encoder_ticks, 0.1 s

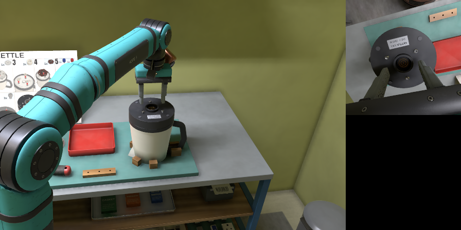R joints 58 1 89 0 89 -34, 386 -514 251, 0 0 -100, 41 91 0, 61. Base. Camera -412 10 811, 67 -51 -54, -57 -82 7
2704,2060,3062,2048,3065,1664,61,0,0,2048

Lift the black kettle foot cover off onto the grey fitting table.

2704,2058,3070,2048,3059,1664,61,0,0,2048
